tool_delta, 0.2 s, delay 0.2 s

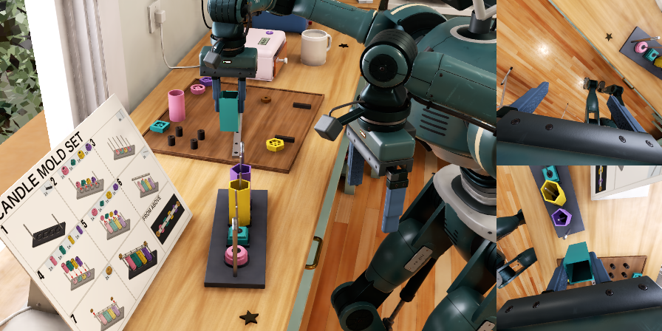R -37 575 1200, 1 100 1, -99 1 11, 37. L 175 502 747, 0 100 0, -25 0 97, 110. Base. Camera 786, 0 51 86, 100 0 0

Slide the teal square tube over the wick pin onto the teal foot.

R614477470500501495489 L500500500500500500500
